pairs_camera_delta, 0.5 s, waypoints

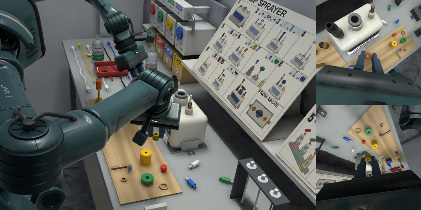R -4 68 877, 1 50 86, -99 -12 8, 16. L -46 -63 1124, 38 89 27, -46 43 -78, 20. Base. Camera 689, 7 -86 -50

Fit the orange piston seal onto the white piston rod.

R: position x=+0 y=+0 z=+0 rotation rx=+0.0 ry=+0.7 rz=+0.5 grip=-5 | L: position x=+0 y=+11 z=+6 rotation rx=+0.0 ry=+0.0 rz=-0.1 grip=-4
